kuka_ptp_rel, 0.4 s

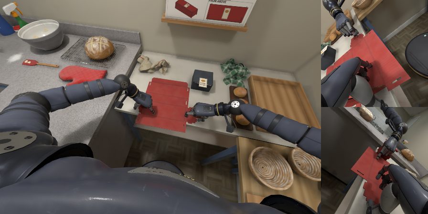R joints 55 48 -89 93 123 -38 -81, 436 -92 20, 0 29 -96, -4 96 29, 37, tips 15 11 113, 15 83 114, 6 43 74, -10 40 66, -21 39 60. L joints 43 53 -68 102 -95 56 129, 427 183 16, 0 9 -100, -3 100 9, 71, tips 15 12 123, 15 -106 124, 6 -44 74, -10 -40 66, -21 -39 59. Torso joints 780. Base. Camera 114 15 636, 49 12 -86, 23 -97 0

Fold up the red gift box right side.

R: PTP_REL {A1 0.25, A2 -1.28, A3 -1.43, A4 -1.80, A5 1.48, A6 0.46, A7 -1.39}
L: PTP_REL {A1 0.01, A2 -0.03, A3 0.02, A4 -0.13, A5 0.10, A6 0.03, A7 -0.13}
L: GRIP(70.1)
L: SET_index({index_x 0.1, index_y -1.3, index_z -0.6})
